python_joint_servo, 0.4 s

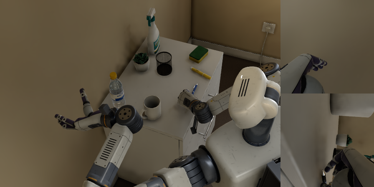R joints 66 23 -102 107 -2 -87 42, 562 -71 9, 54 -58 -61, 76 64 7, 13, tips 11 27 124, 15 66 125, 6 44 74, -10 40 66, -21 39 60. L joints 39 103 -6 143 -136 101 13, 413 471 466, 97 24 4, 20 -88 43, 96, tips 15 12 123, 21 -106 124, 4 -106 125, -13 -107 122, -28 -104 102. Torso joints 588. Base. Camera -370 485 1360, 61 -20 -76, -42 -90 -9
right.servo_j([1.154, 0.409, -1.788, 1.862, -0.027, -1.526, 0.733])
right.gripper.move(0.013)
right.move_thumb(0.011, 0.027, 0.124)
right.move_index(0.015, 0.066, 0.125)
right.move_middle(0.006, 0.044, 0.074)
right.move_ring(-0.010, 0.040, 0.066)
right.move_little(-0.021, 0.039, 0.060)
left.servo_j([0.675, 1.794, -0.108, 2.493, -2.370, 1.761, 0.230])
left.gripper.move(0.096)
left.move_thumb(0.015, 0.012, 0.123)
left.move_index(0.021, -0.106, 0.124)
left.move_middle(0.004, -0.106, 0.125)
left.move_ring(-0.013, -0.107, 0.122)
left.move_little(-0.028, -0.104, 0.102)
torso.move(0.588)
base.move(0.000, 0.000, 0.000)

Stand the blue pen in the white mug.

right.servo_j([1.151, 0.412, -1.791, 1.856, -0.026, -1.514, 0.736])
right.gripper.move(0.000)
right.move_thumb(0.016, 0.033, 0.124)
right.move_index(0.016, 0.060, 0.126)
right.move_middle(0.006, 0.044, 0.073)
right.move_little(-0.021, 0.040, 0.059)
left.servo_j([0.653, 1.789, -0.086, 2.489, -2.372, 1.765, 0.227])
